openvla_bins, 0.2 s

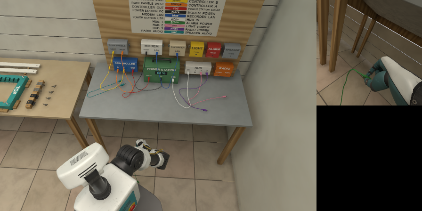R -171 339 1752, -28 45 85, -25 -89 38, 0, tips 15 38 123, 16 56 125, 7 45 63, -10 43 56, -22 42 51. Base. Camera 2168, 1 -60 -80

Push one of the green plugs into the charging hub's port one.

124 122 119 122 109 112 0 128 128 128 128 128 128 128 128 128 128 128 128 128 128 128 128 128 128
